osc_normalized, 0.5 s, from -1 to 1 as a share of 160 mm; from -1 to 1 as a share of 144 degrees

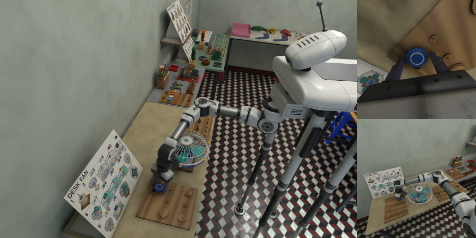R 794 218 26, 12 12 -99, -75 66 -1, 69. Base. Camera 732 970 1044, -1 -79 -61, -100 -2 5

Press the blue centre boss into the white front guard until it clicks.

[0.000, 0.004, -0.020, 0.000, 0.000, 0.000, 0.46, 0.000, 0.000, 0.000]
